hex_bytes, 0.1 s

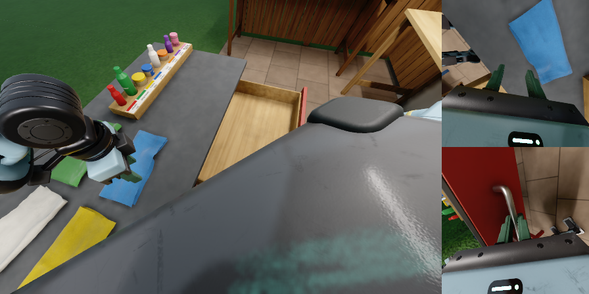R 376 581 324, -73 63 25, 60 77 -20, 12. L -221 351 132, 1 100 1, -51 0 86, 45. Base. Head -31 61. Camera 1285, 0 87 49, 100 0 0

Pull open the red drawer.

8008127EA800800800FF380080080080080080096A800800800800800
